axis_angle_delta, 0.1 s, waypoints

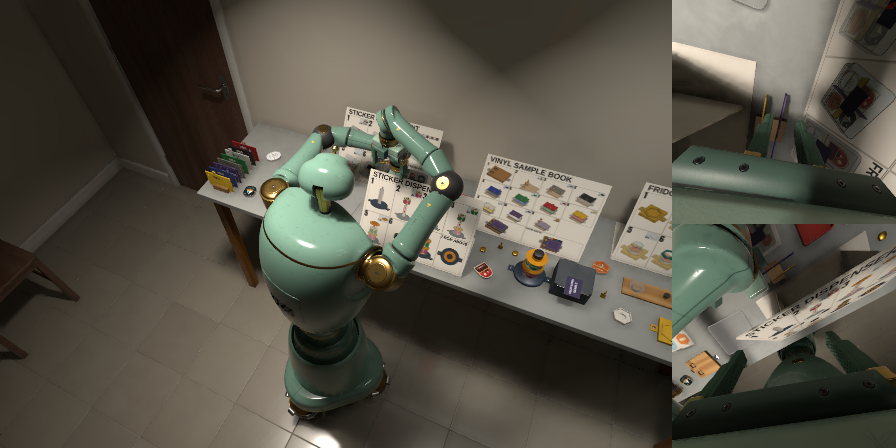R 412 10 330, 0 0 -100, 0 -100 0, 110. L 537 65 85, 1 2 -100, 96 29 1, 30. Base. Camera -478 -701 1455, 41 47 -78, 69 -72 -7

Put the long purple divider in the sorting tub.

right position: 0.0 0.0 0.0; rotation: 0.86 -0.50 0.08 0.1
left position: 1.9 -5.1 0.0; rotation: -0.63 -0.32 0.71 0.9
base: 0.0 0.0 0.0
